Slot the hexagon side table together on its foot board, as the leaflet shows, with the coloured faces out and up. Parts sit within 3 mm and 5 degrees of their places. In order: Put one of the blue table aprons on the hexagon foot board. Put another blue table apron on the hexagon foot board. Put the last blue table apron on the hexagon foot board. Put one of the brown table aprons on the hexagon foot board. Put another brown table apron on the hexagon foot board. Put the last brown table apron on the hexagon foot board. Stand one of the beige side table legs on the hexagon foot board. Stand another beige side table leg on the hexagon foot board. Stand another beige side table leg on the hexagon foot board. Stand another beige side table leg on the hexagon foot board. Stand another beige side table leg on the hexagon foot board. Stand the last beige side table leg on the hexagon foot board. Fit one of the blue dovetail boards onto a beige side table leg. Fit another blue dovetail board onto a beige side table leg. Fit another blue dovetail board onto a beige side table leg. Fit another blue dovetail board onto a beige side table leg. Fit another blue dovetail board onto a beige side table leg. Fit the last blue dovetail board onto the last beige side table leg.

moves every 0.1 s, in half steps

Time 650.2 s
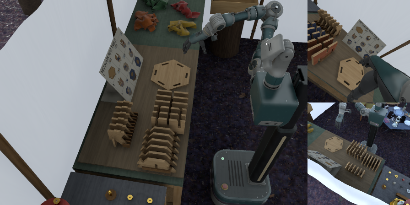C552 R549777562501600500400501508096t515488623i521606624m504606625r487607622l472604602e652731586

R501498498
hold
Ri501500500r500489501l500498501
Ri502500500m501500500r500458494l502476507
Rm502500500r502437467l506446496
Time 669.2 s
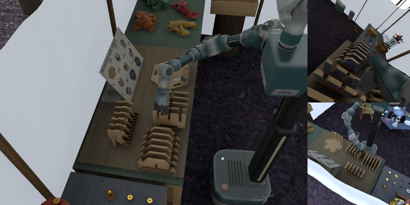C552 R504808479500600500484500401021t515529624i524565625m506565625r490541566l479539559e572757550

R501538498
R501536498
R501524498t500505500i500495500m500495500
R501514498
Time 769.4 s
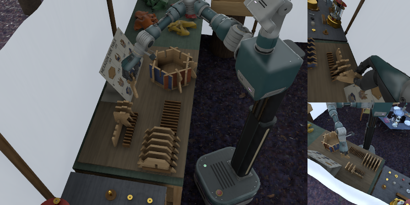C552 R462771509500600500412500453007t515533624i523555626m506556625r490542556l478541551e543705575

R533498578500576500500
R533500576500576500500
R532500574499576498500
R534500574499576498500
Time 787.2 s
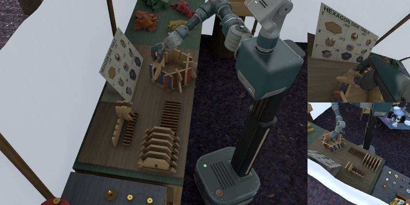C552 R495788557500600500423500564007t515536624i524558625m506558625r490543556l478542551e579714588

R501504498502500499500
R501508498504500501500
R501510496504500501500
R501510496504500501500
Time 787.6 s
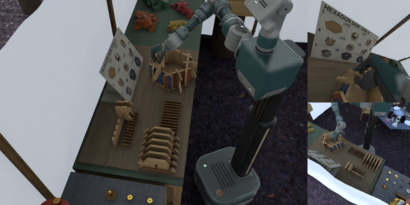C552 R495790557500600502423498563007t515536624i524558625m506558625r490543556l478542551e578714588

R499510496
R501510498
R501512498502500499500
R502512499
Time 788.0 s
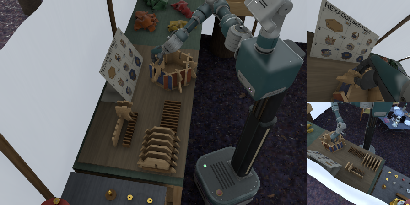C552 R495792557500600504423497563007t515536624i524558625m506558625r490543556l478542551e576713588

R501510498
R501510498
R501510498
R502512499
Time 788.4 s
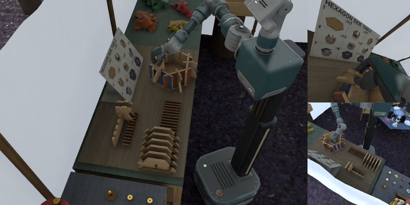C552 R495795557500600504423497564007t515536624i524558625m506558625r490543556l478542551e574713587

R504510499
R503510497
R501510498e489492499
R501512498e487492497
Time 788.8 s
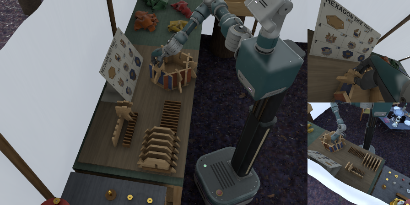C552 R495797557500600504423497563007t515536624i524558625m506558625r490543556l478542551e572712587

R501512498e490488501
R502510499
R502508499
R501506498
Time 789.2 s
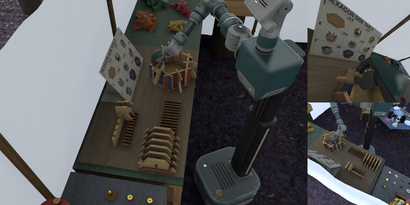C552 R495799557500600504423497563007t515536624i524558625m506558625r490543556l478542551e570711587

hold
hold
hold
R504504499t501515495
R504510499
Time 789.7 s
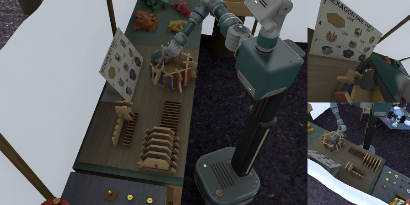C552 R495800557500600504423497563007t515536624i524558625m506558625r490543556l478542551e569711587

R502522499498498501500
R502532499
R502540501
R502542499
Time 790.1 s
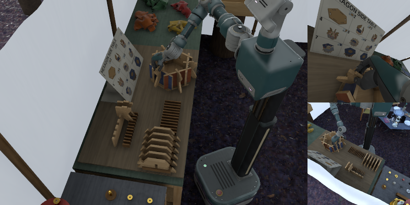C552 R495806557499600503422498563007t515536624i524558625m506558625r490543556l478542551e566711586

R502534499
R503524497
R503516497
R503514497
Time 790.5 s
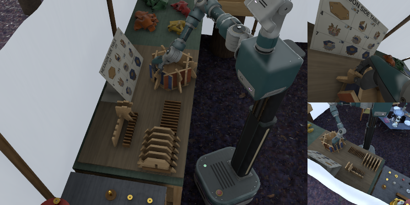C552 R495812557499600503422497563007t515536624i524558625m506558625r490543556l478542551e561711584

R502510499
R502506499
hold
hold
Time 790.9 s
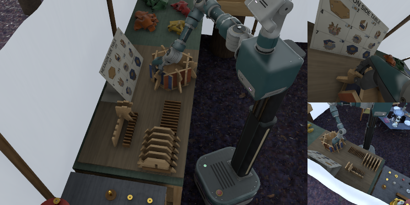C552 R495813557499600503422497563007t514536624i524557625m506558625r490543556l478542551e560711584

hold
R502498499
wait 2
R501500498
R501498498
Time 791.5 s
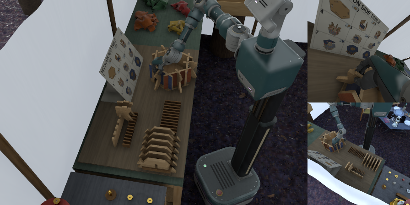C552 R495813558499600503422497563007t515536624i524557625m506558625r490543556l478542551e560711584

hold
R502498499
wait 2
Rt501508498i499496499m500496499
Rt501500500i500499500m500499500
Rt500499500i500501500m500501500
Rt500499500i500502500m500502500
Rt500499500i500502500m500502500
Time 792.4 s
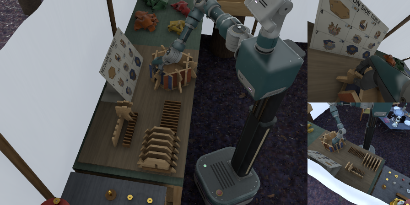C552 R495813558499600503422497563011t515533625i524560626m506560626r490543556l478542551e560711584

Rt500498500i500503500m500503500
Rt500496500i500503500m500503500
Rt500497500i500503500m500503500r500498504l500499503
Rr500499503
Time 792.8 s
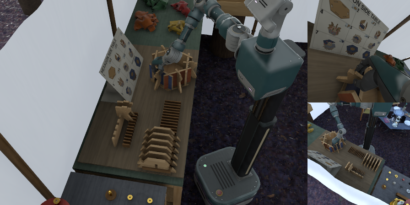C552 R495813558499600503422497563018t515530625i524563626m506563626r490542558l478541553e560711584

Rr500498506l501498505
R503496497t500497500i500503500m500503500r500500504l501499503
R503490497r500500504l500500503
R501470496498498501500r500500502l500500502
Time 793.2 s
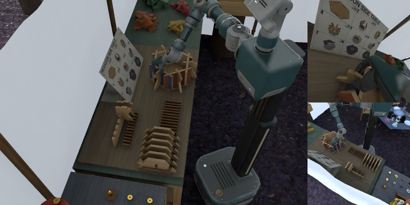C552 R495812557499600503422497563024t514527625i524566626m506566626r490541563l478540557e561711584

R499444496498494501500r500500502
R488430478500478500500r500500502l501500501
R467432447500454500500l501500501
R450450420500436500500r500499501
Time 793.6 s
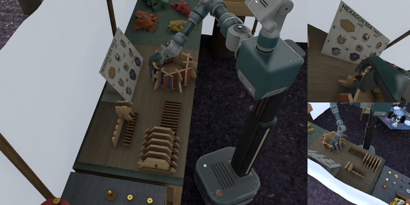C552 R490799551499600502411498545024t514527625i524566626m506566626r490541565l479540558e568710586

R441474412500428500500r500499501l500499501
R442492414500426500500t501502500i500499500m500499500
R445498419498426501500
R450498422498426501500i500499500
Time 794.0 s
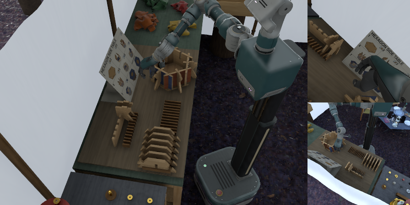C552 R479797534499600501400499495022t515529625i524565626m506566626r490540566l478539559e560710584

R453500426500424500500
R454500429500428500500
R458498435500434500500
R461498438500438500500
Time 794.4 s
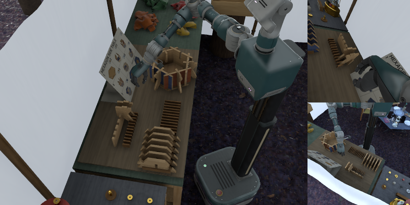C552 R469798520500600500414500449021t515529625i524565626m506565626r490540566l478539559e549711579

R461498440500440500500
R461498438501440502500
R457498433501438502500
R452500422500432500500
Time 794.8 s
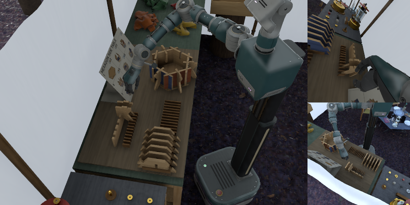C552 R460798508500600501442500419021t515529625i524565626m506565626r490540566l478539559e536713570

R445506411499428498500
R442516406500430500500
R452526420500446500500
R471530448501468502500
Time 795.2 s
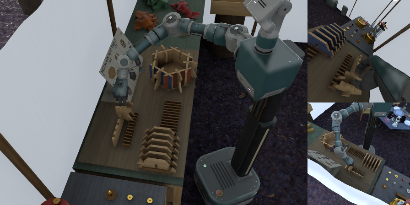C552 R449802490501600500481500402021t515529625i524565626m506565626r490540566l478539559e519721551

R490524478501486502500
hold
hold
hold
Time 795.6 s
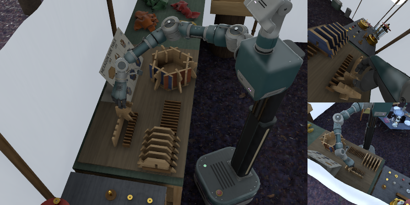C552 R448804489500600500484500401021t515529625i524565626m506565626r490540566l478539559e516724546

hold
hold
hold
R503504497
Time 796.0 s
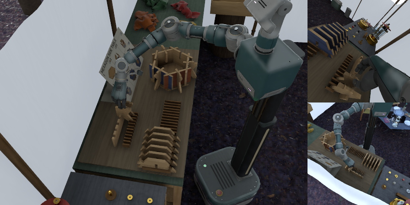C552 R448804489500600500484500401021t515529625i524565626m506565626r490540566l478539559e516724546

R503510497
R505524495500502500500
R505532497
R505534497
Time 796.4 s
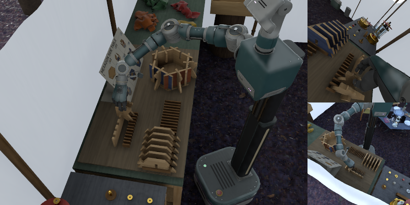C552 R448810489500600500483500401021t515529625i524565626m506565626r490540566l478539559e516727545

R503526497500500500500t500503500i500497500m500496500
R503518497t500505500i500494500m500494500
R504510499t500505500i500494500m500494500
R504502499t500505500i500494500m500494500
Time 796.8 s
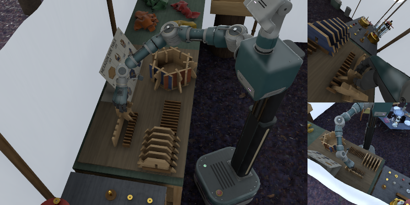C552 R448813489501600500483500401011t515534625i524559626m506559626r490540566l478539559e516729543

Rt500505500i500494500m500494500
Rt500501499i500498499m500498499
Rt500508497i499497498m500497497r500500499
Rt501515495i499495498m499495497r500500497l501500497
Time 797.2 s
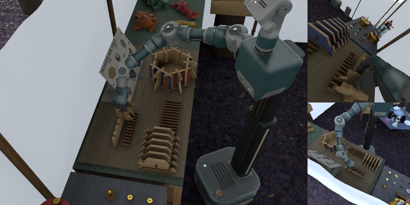C552 R448813489501600500483500401008t515534624i524557625m506558625r490540565l478539559e516729543

R504494499t502518494i498493497m499493496
R504486499t502516494r500500497
R504472499t502515495i498492497m500492497r500500497l501501498
R503456497m500492497l501501498
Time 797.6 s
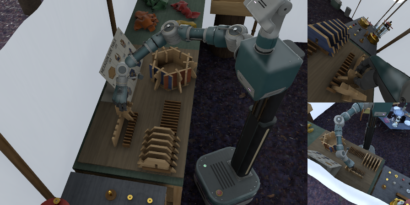C552 R448810489501600500484500401007t515536624i523558625m506557625r490540561l479540555e516728544

R502434499r500500497l500501498e500464515
R504410499e501452520
R504386499r500501497l500500498e505446526
R504372499e506446523
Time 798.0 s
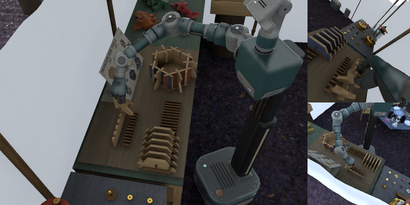C552 R448791489500600500483500401007t515535624i523558625m506557625r490541558l479540553e517719549

R509374516500506500500r500501498l500501498e518448535
R518386543500514500500e534454551
R532420572499532498500e557466574
R536452590500552500500t501515495r500501499l500501499
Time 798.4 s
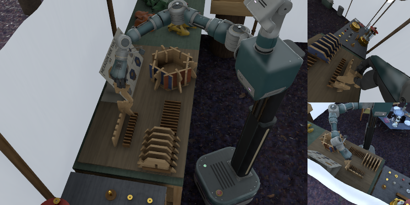C552 R452772499501600500469500405007t515535624i523558625m506557625r490541557l478541552e524709560

R539486593499568498500
R533494586500574500500
R531500579500576500500r499501499
R530498573500576500500
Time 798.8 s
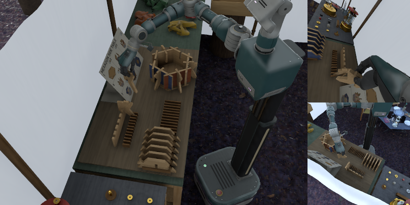C552 R458771517500600500426500432007t515535624i523558625m506557625r490542556l478542551e542708575

R529500571499576498500
R527498569500576500500
R526498567500576500500
R526500566500576500500
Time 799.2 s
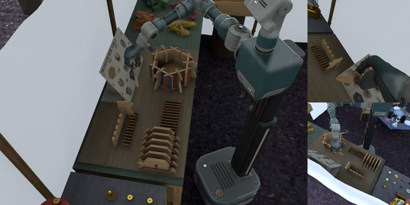C552 R463771531500600500402500479007t515535624i523558625m506557625r490543556l478542551e554709581

R526500566500576500500
R526500566500576500500
R525498564500576500500
R525500564500576500500
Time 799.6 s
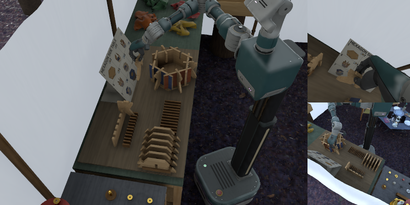C552 R468771544500600500405500530007t515535624i523558625m506557625r490543556l478542551e559709584

R526500566499576498500
R526500567499576498500
R526500567499576498500
R527500569502576499500
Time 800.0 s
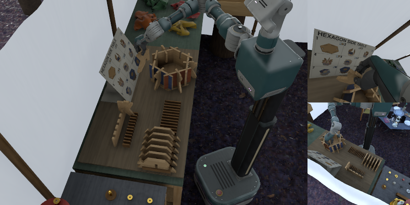C552 R472771558500600499433500574007t515535624i523558625m506557625r490543556l478542551e560709584

R529500571501576498500
R530500575499576498500
R531502579500576500500
R533504584500574500500
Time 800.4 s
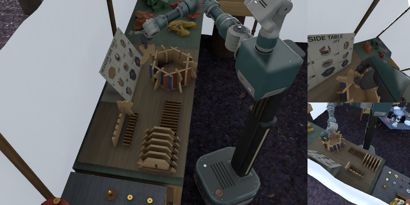C552 R478772574499600500480500598007t515535624i523558625m506557625r490543556l478542551e559709583

R533520584499568498500
R532548580499560498500
R525568562502542499500
R515570533502520499500
